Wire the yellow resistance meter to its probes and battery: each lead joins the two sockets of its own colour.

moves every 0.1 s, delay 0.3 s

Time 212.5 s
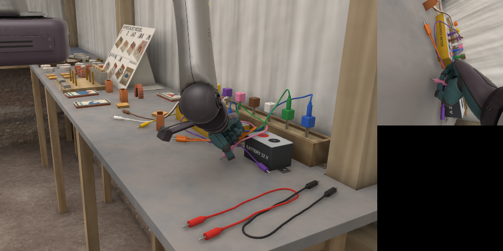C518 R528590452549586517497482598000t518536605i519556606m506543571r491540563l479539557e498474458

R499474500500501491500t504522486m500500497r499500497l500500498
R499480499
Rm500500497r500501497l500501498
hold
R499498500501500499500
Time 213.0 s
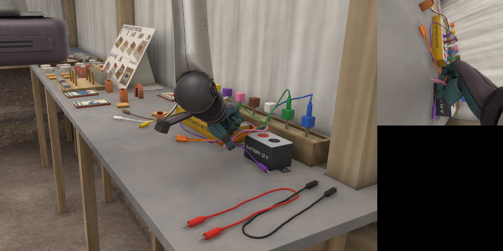C518 R528583452555582517497482598000t517536605i519555607m506543567r490540559l479540554e497468459

R499499500m500501498r499501499l500501498
hold
hold
Rm500501499r500501499
R500498500
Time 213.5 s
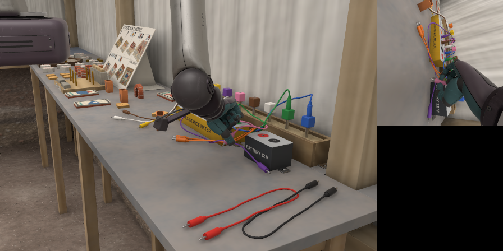C518 R528582452556581517497482598000t517536605i519555607m506544563r490542557l478542551e497467458

R500488503499501498500
R501475507499501495500
R502458515499501492500
R504447522499502491500
R506439530499502490500
R508436535499502489500e462444525
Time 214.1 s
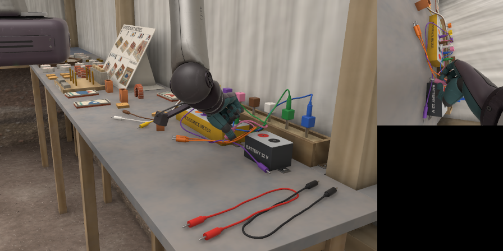C518 R529575454560579516497483598000t517536605i519555607m506545562r490542556l478542551e495461460

R510437539499502488500e457446525
R511439542499502488500e454450523
R512446548499502487500
R512454555498502486500
R512469564498502485500
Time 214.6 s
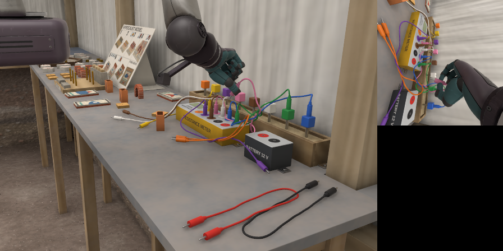C518 R533550468572569513497485599000t517536605i519555607m506545562r490542556l478542551e479439470

R513481569498502484500
R513493572498502484500
R513502573498502484500
R511513571498502485500
R508525566498501486500
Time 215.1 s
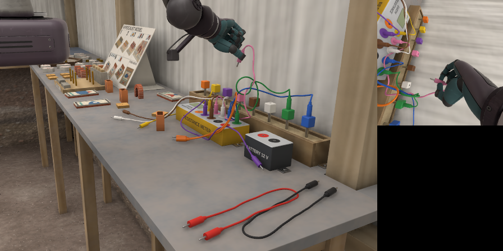C518 R539536494585552509497488599000t517536605i519555607m506545562r490542556l478542551e464431481

R506540551499501488500
R503551534499501489500
R501551516500501491500
R500543506500500493500
R499527500
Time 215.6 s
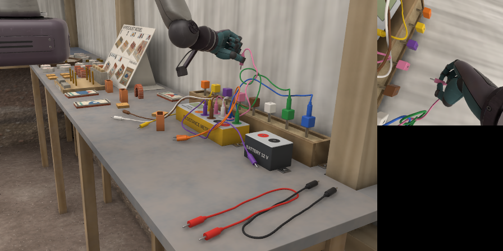C518 R543549520594535506497491600000t517536605i519555607m506545562r490542556l478542551e462448497

hold
R499504498
hold
hold
hold
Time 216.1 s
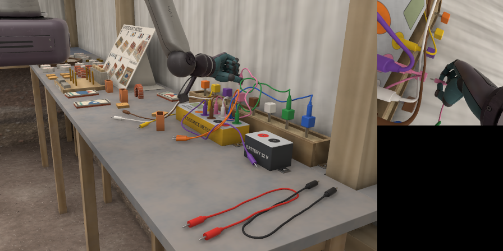C518 R543558521595530506497491600000t517536605i519555607m506545562r490542556l478542551e465461502

hold
hold
R500499498
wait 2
R500503499500500499500
R500506499500501498500
R500510499
R500510499
